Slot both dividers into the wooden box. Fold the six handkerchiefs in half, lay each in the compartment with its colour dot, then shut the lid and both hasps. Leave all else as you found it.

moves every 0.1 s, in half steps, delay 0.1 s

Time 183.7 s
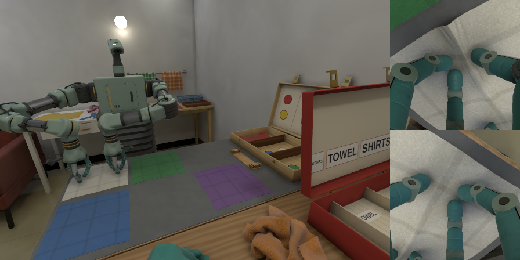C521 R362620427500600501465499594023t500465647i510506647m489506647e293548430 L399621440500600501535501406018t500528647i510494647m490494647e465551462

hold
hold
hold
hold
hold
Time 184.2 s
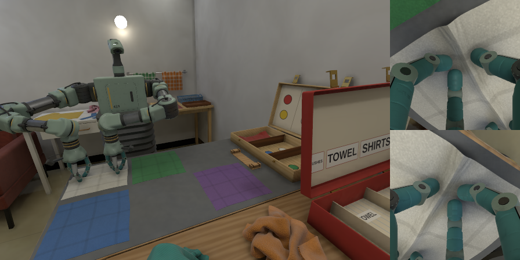C521 R362620426500600501465499594019t500472647i510506647m489506647e293548430 L399621440500600501535501406018t500528647i510494647m490494647e465551462

hold
Lt500487500
hold
hold
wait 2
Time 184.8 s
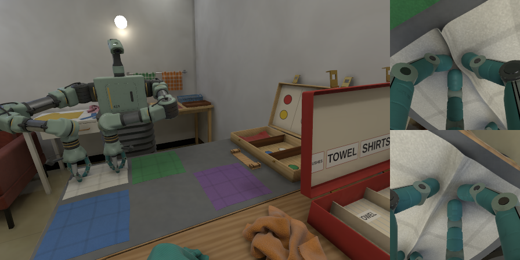C521 R362620426500600501465499594019t500472647i510506647m489506647e293548430 L399620440500600501535501406011t500516647i510494647m490494647e465551462

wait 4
Rt500512500
hold
hold
hold
Rt500503500
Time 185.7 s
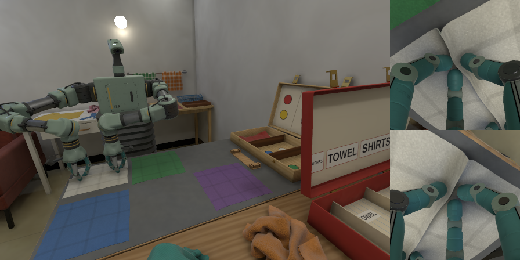C521 R362620426500600501465499594012t500482647i510506647m489506647e293548430 L399620440499600501535501406010t500516647i510494646m490494647e465551462

hold
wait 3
Lt500487497
hold
hold
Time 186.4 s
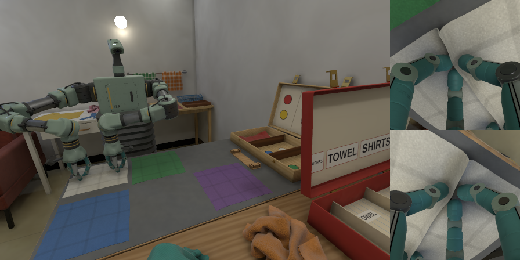C521 R362620426500600501465499594011t500483647i510506647m489506647e293548430 L399621440499600501535501406005t500508646i510494646m490494646e465551462

hold
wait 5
Rt500514496
hold
Rt500511497
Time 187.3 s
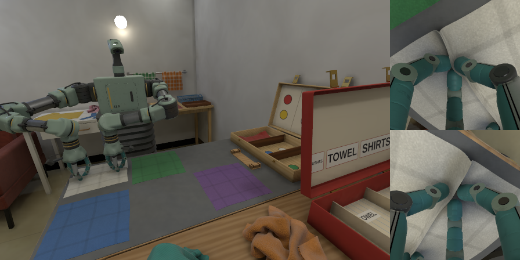C521 R362620427500600501465499594006t500490646i510505646m490505647e293548430 L399621440499600501535501406004t500507646i510493646m490494646e465551462

hold
hold
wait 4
R499498504 L501496504
R499492504 L501490504
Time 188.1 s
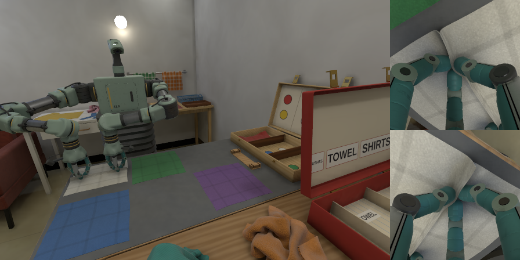C521 R362620427500600502465498594005t500492646i510507647m490507647e293548430 L399621440499600501535501406004t500507646i510493646m490494646e465551462

R501482504 L501480502
R501470502 L502470501
R501458502498500499500 L504460501
R502452501 L503454503498500499500
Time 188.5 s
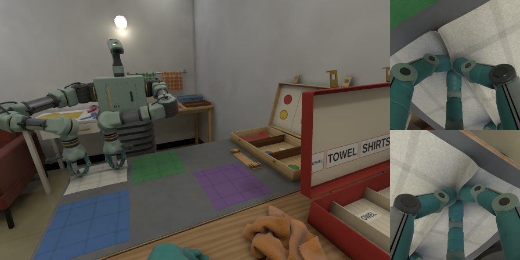C521 R361618427500600502465498594005t500493646i510507647m490507647e293547429 L399618440499600501535502406004t500506645i510493647m490493647e465549462

R499450502496500499500 L501450504496500499500
R499450502496500499500 L500450506494500498500
R499452502494500498500 L501450504
R499450502494500498500 L500450506496500499500
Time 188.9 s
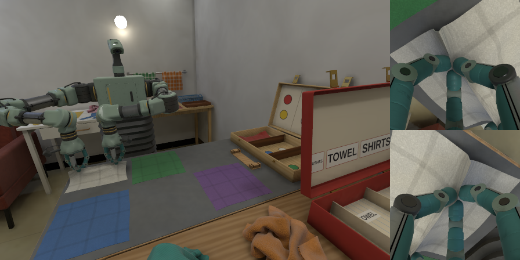C521 R361608427501600499465501594005t500493646i510507647m490507647e292541430 L399609440500600499535499406004t500506645i510493647m490493647e466542461

R501450502494500498500 L501450504497500497500
R501450502 L501450504495500496500
R501452502496500499500 L501450502494500498500
R500452500496500499500 L501452502494500498500
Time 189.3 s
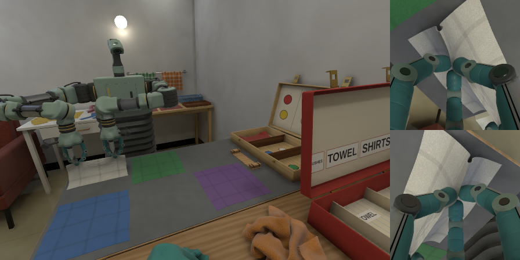C521 R361601427502600497465503594005t500493646i510507647m489507647e291538430 L399601441502600497535496406004t500506645i510493647m490493647e466537461

R500450500494500498500 L504452501
R502450501494500498500 L504452501496500499500
R502454501 L504454501496500499500
R502460499496500499500 L502460501496500499500
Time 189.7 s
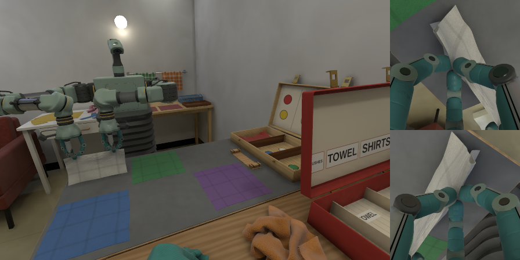C521 R361593426503600494465507594005t500493646i510507647m489507647e290534430 L399593440502600494535494406005t500506645i510493647m490493647e466531461

R502468499 L502468501496500499500
R500476500 L502476501
R499486502498500501500
hold
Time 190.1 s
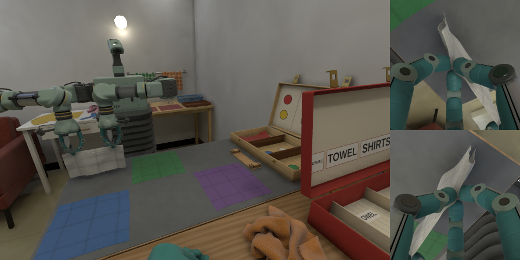C521 R362588426503600492465508593005t500493646i510507647m489507647e290530430 L399588440503600492535491407005t500506645i510493647m489493647e466527461

hold
R501498502500500500500
hold
hold
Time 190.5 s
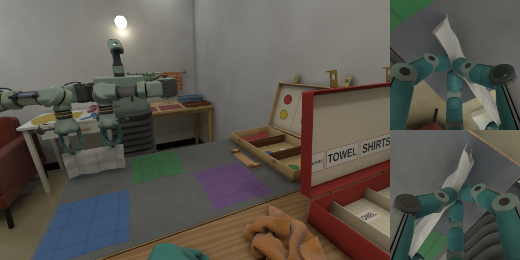C521 R362588426503600492465509593005t500493646i510507647m489508647e290530430 L400588440503600492535492407005t500506645i511493647m489493647e466527461

R505494497498502499500 L507496498498502499500e502504501
R512492493 L513492491e508504502
R523486486496504501500 L527486481494504498500
R533482481494506500500 L535482473494504498500
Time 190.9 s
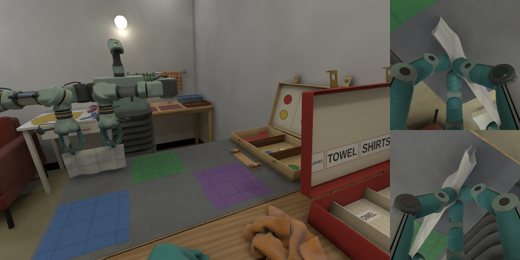C521 R363588425503600491466509594005t500493646i510507647m489508647e291530430 L401588439503600491534491406005t500506645i511493647m489493647e466527462

R541478475492508500500 L547480464490508499500
R547478470490508499500 L552478460490508499500
R550476467490508499500 L556476454490510499500
R550478465488510498500 L556476452490508499500
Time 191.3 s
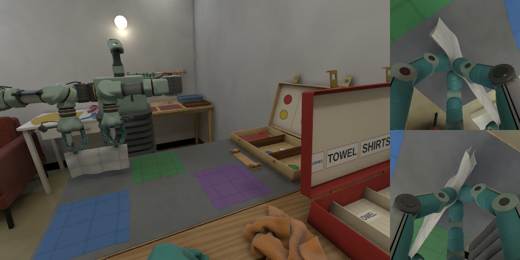C521 R370584420503599487470514594005t500493646i510507647m489508647e297528427 L408585432503599486530486406005t500506645i511493647m489493647e471524464

R550478465490510499500 L556480454490508499500
R552480466488510498500 L556480454488508498500
R552482466490510499500 L556482452489510496500
R552484466489508496500 L558482453489510496500
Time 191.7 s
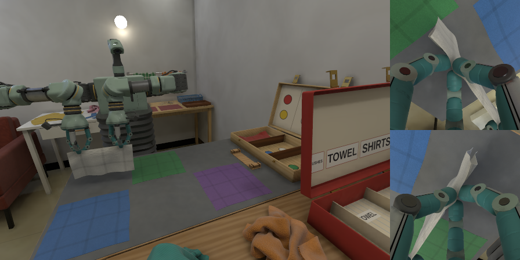C521 R380581412503598480476520595005t500493646i510507647m489507647e308525423 L419581422503598479524479405005t500506645i511493647m489493647e479521468

R552484466489508496500 L558484453490510499500
R552484466488508498500 L556484452490510499500
R554484466488510498500 L556486452490510499500
R554486466490510499500 L556486452488508498500
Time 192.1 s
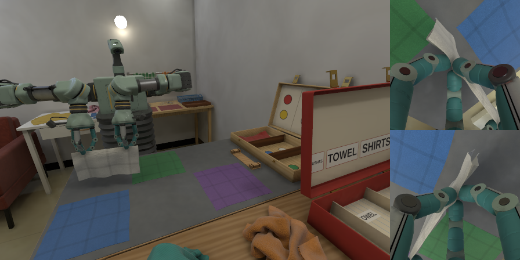C521 R387579406503597474481526595005t500493646i510507647m489508647e315524421 L427579414502597474519474405005t500506645i511493647m489492647e483521470

R555488465490510499500 L558488453488508498500
R553488464490510499500 L556488452488508498500
R553488464488510498500 L557488451488510498500
R552488466488510498500 L557488451488510498500
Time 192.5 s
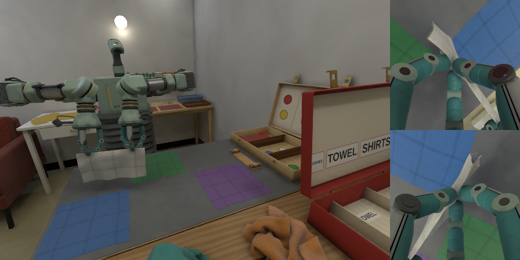C521 R397577400501595469487531594005t500493646i510507647m489507647e325522420 L437577405502595468514468406005t500506645i511493647m489492647e486521472

R554490466488508498500 L557490451488510498500
R554490466488508498500 L556490452488510498500
R555490465488508498500 L556490452490508499500
R553490464489510496500 L556490452488508498500
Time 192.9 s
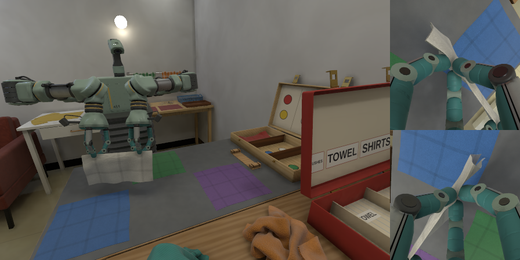C521 R406576393500593462492538592005t500493646i510507647m489507647e335521420 L446576396500592462508462408005t500506645i511493647m489492647e489522474

R553490464489510496500 L555490450488510498500
R553490464489510496500 L555490450489510496500
R555490465488510498500 L557490451489510496500
R555490465488510498500 L556490452489508496500
